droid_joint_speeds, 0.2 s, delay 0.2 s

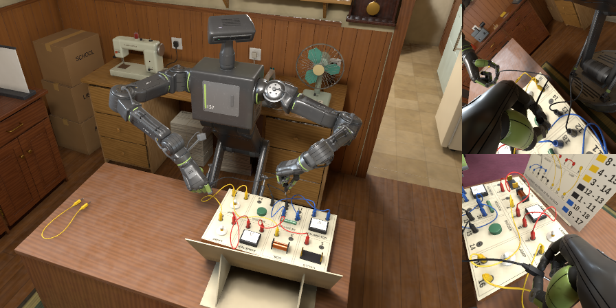R joints 97 21 -108 94 104 -38 38, 437 78 904, -44 27 -86, 75 63 -19, 1, tips 17 34 106, 19 57 107, 7 44 63, -10 42 56, -22 42 51. L joints 46 76 -39 99 119 -93 -78, 363 353 936, 0 -1 -100, 19 98 -1, 0, tips 12 -36 123, 18 -56 126, 6 -45 63, -10 -42 56, -22 -42 51. Torso joints 378. Base. Camera 1436 487 1827, -78 -25 -58, -32 95 1

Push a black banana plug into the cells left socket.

[-0.37, -0.59, 0.34, -0.93, 0.68, -0.33, -0.56, 1.00, 0.000, 0.000, 0.000, 0.000, 0.000, 0.000, 0.000, 0.000, 0.000, 0.000, 0.000, 0.000, 0.000, 0.000, 0.000, -0.32, 0.01, -0.13, -0.15, -0.12, 0.26, -0.48, 1.00, 0.000, 0.000, 0.000, 0.000, 0.000, 0.000, 0.000, 0.000, 0.000, 0.000, 0.000, 0.000, 0.000, 0.000, 0.000, -0.002, 0.000, 0.000, 0.00]
